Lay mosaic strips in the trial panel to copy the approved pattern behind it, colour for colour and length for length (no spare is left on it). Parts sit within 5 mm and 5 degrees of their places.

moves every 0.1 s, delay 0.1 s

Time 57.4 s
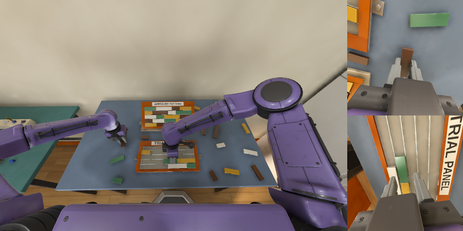C552 R501655303500599486492514599040e570553306 L429657327500600499401500485022e377567272 E500552

R555493534503477503500e555506487 L557488487497475501500
R555496534503476502500e552508485 L558492487497474501500
R555498534503476502500e549509483 L558495486498474500500
R554500534503476502500e545510482 L558496486498474501500
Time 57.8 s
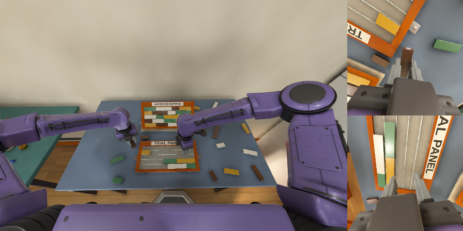C552 R517652313500599489468510594040e587554302 L445652324500600497408498460022e383562281 E500552

R555501534503476502500e544511480 L558498486497474501500
R556502534503476501500e539511480 L558499487497474501500
R556502534504476501500e537513479 L558501487497474501500
R555503534504476501500e532513480 L558502487498474501500
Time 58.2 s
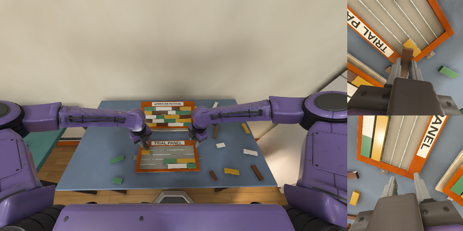C552 R534652323500600492445506583040e601557297 L463651320500600494423496437022e396558293 E500552

R554503534504476501500e531514479 L558502486498474502500
R555504534503476501500 L558502486498474502500
R555504534503476500500 L558503486497474502500e554497521
R553505533503477500500 L558503487497474502500e553498517
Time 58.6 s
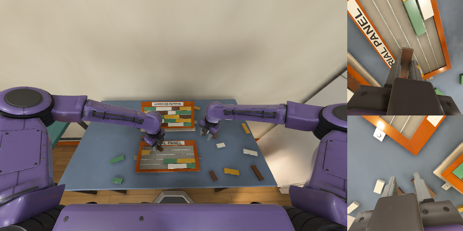C552 R550653334500600496426503567040e611562290 L481652315500600491443493418022e411555301 E500552

R549505530503478500500 L558504487497474502500e555501514
R540506525503482500500 L558504487498474502500e556501511
R531506519502486500500 L558504487498474503500e556503508
R520505512502491500500 L556504487498476503500
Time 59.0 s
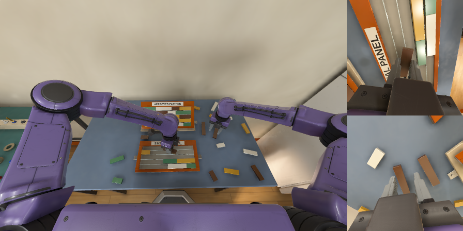C552 R566655343500600498412501548040e615565286 L499653311500599488468489406022e428555306 E500552

L552504488498477502500
L543505490498481502500
L533506492499485501500
L520505495499491501500
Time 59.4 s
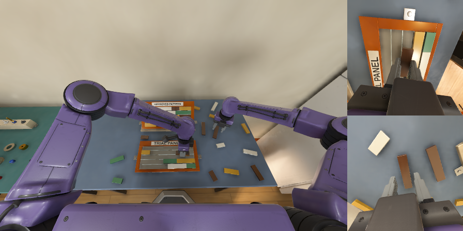C552 R571656346500600500409500541040e616567285 L515655308500599486493486401022e444556307 E500552

hold
L504501499
hold
hold
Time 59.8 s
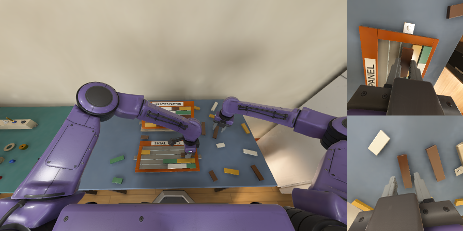C552 R571656346500600500409500541040e617567285 L520656306500599485501485401022e450557307 E500552

hold
R500506501 L500505500
R500512501 L500510500
R500517501 L500514500
R499518500 L501514500
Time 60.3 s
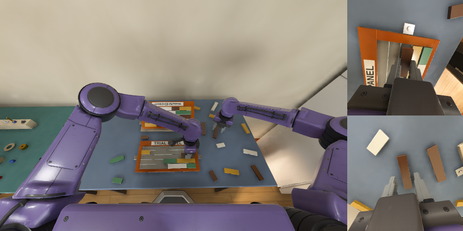C552 R571658347500600500409500541040e616567286 L521658306500599485501485401022e451558307 E500552

R499516500 L501511501
R500513500 L501507502
R500509500 L501503502
R500506499 L502501502
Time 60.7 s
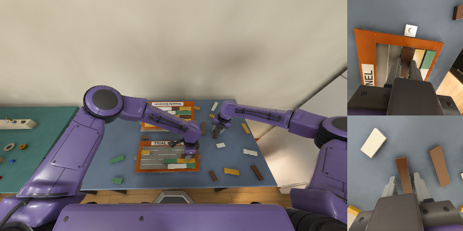C552 R571663347500600500409500541040e615569287 L521661307500599485501485401022e452560307 E500552

hold
hold
L501500501
hold
hold
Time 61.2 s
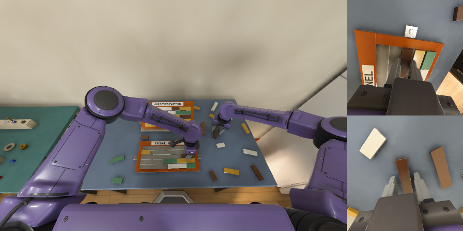C552 R571664347500600500409500541040e615570287 L522662307500599485501485401022e452560308 E500552

R500500501500500500474 L500500501501500499518
hold
hold
L500500500500500500500
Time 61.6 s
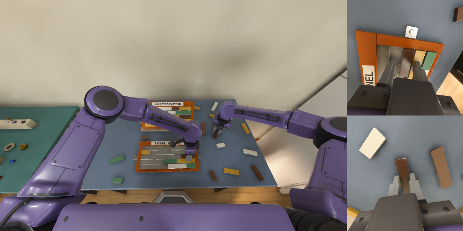C552 R571664347500600500409500541022e615570287 L522662307500599485501485401040e452560307 E500552

R500496500 L500496500e499500500
R500489500 L500489500e496497500
R495481498500502500500 L494482500
R487475494499505500500 L484478499501498500500
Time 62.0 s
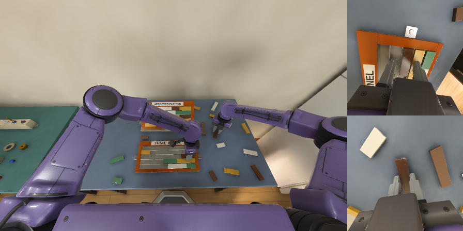C552 R571662347500600500409500541022e615569287 L522660307500599485501485401040e452560307 E500552

R473474489498510500500 L468479498501497501500
R457476483497516500500e488485510 L451482497502495501500e457474496
R444480479497520499500e481485516 L437486497502494501500e447474493
R436485475497523499500e474486521 L429490497503493501500e441475489
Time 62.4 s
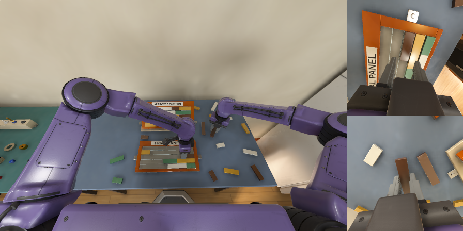C552 R562655344500600498414501551022e614565288 L512654307500599487504487401040e444553307 E500552

R433489474497523499500e468486524 L426494496503493501500e440478485
R432494473497524499500e463486525 L426497495503493501500e440482482
R433496473497524499500e458487525 L427499495502493501500e440485478
R433499473496525499500e454489525 L426500496502493501500e440488474
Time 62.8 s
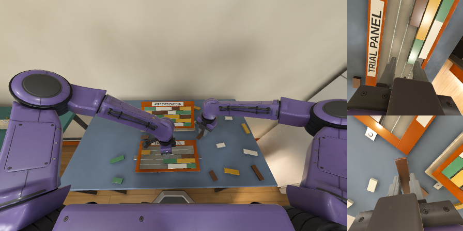C552 R542652336500600495429504570022e605560294 L490652306501600491512491401040e426546303 E500552

R433501474496525499500e451491524 L426502496503493501500e440492470
R432502474497525499500e448493522 L425502496503493501500e438495464
R432503474497525498500e445494519 L426504496503493501500e440499460
R432503473497525498500e442496516 L426504496503493501500e441504455
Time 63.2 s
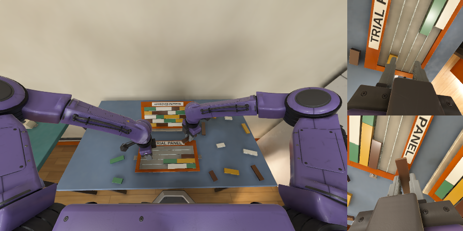C552 R522652328500600492450507586022e591557302 L467652305501600494519494402040e407543294 E500552

R433503473497524498500e440497513 L426505496503492502500e442508450
R433504473497524498500e439499510 L426505496503492502500e443512443
R434505474497524498500e440501506 L428506496503493501500e447517438
R437505475497523497500e442504503 L431506496502494501500e452521435
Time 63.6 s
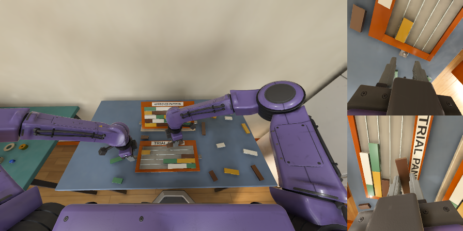C552 R501653320501599488474512596022e572556306 L444653305501600497527497404040e388545279 E500552

R445505478498520498500 L440507496502495501500e462523441
R456506482498516498500 L452508496501495501500
R470506488499511499500 L467507497
R483504493 L481505498
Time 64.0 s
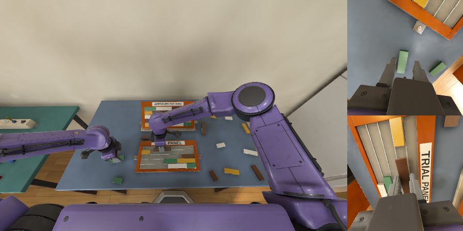C552 R484655314501599486495514599022e556557307 L427655304501600500533499406040e375551261 E500552

hold
hold
hold
L499500500
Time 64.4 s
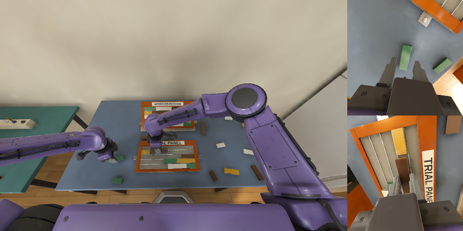C552 R481656312500599485499515599022e551558307 L423656303500600500534500406040e372553256 E500552

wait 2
R500505500 L499506500501500500500
R500511500 L499512499
R499515499 L499517499e498511504
R499515500 L499517499e499511506
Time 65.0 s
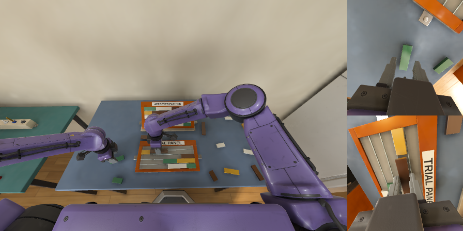C552 R481657312500599485499515599022e551559307 L423657303500600500534500406040e372554257 E500552

R499511501 L500515500e500509507
R499507502 L500512500e501506507
R499504502 L501509500e501504506
R498502501 L500506500e501503504
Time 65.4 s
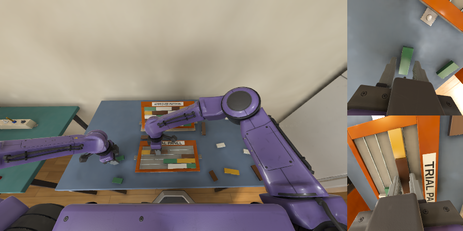C552 R481661313500599485499515599022e550561307 L423662303500600500534500406040e373556259 E500552

Le500502501
hold
hold
hold
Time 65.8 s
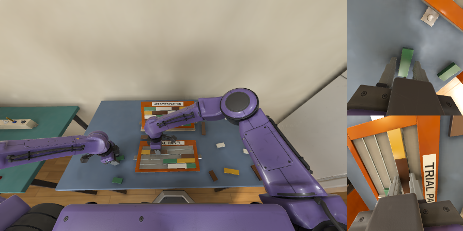C552 R480661313501599485499515599022e549562307 L422664303500600500534500406040e372557260 E500552

R499500501500500500518 L500500500500500500474
hold
hold
hold
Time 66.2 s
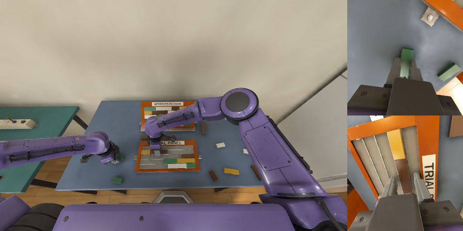C552 R480661313501599485499515599040e549562307 L423664303500600500534500406022e372557260 E500552

R500499500 L500499500
R500493500 L500493500
R501485501 L501486500
R506476506501502500500 L504481498499501500500
R514470513501504500500 L509480496499502500500e501490496
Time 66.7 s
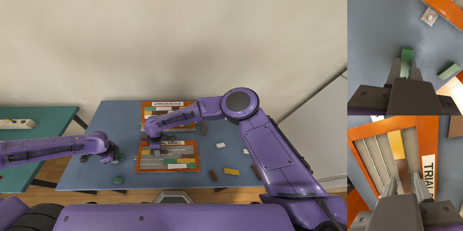C552 R480660313501599485499515599040e549561307 L423662303500600501534500406022e372556259 E500552

R526466524502506500500 L518480493498504500500e504489503
R537464533502508499500 L525481491497506500500e507488511
R545465541503509499500e541479497 L531484489497507500500e511486519
R550466544503510498500e542481495 L534487488496508500500e515485525
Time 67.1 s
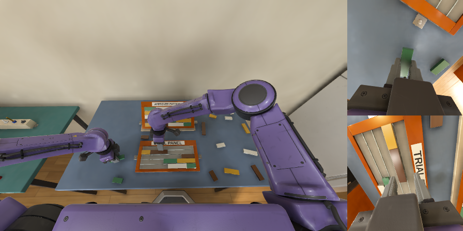C552 R486650319500599487504513599040e557554307 L427656302500600499531499405022e374553259 E500552

R551468546503510499500 L536491486496508500500e518485529
R551468546503511499500 L537494486496508499500e521487532
R551469547504511499500 L538496485496508499500e522489533
R552469547504511498500 L538498486496508499500
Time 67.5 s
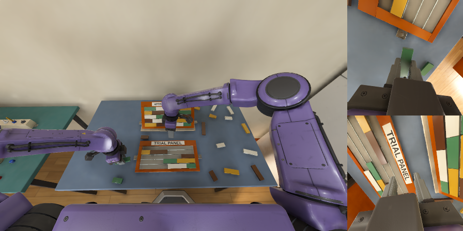C552 R501640332500600490515510598040e569549305 L437653298499600495523495403022e378548267 E500552

R552470547504511499500 L538499485496508499500
R552469547504511499500 L537500485497508498500
R551469547503511499500 L537500484496508498500
R551469546503511499500 L537500484497509498500
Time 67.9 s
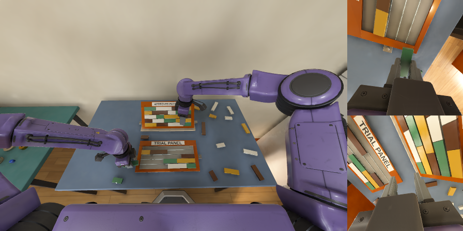C552 R517631347500600494526506596040e579545302 L449652293499600491514491401022e387545278 E500552

R549471544503510499500e516500495 L535499484496508498500e528499528
R546474542504509499500 L533499484497507499500e526501525
R539480536503508499500 L527500486497506499500e521503520
R531485528503506500500 L521501489498505499500e519502516
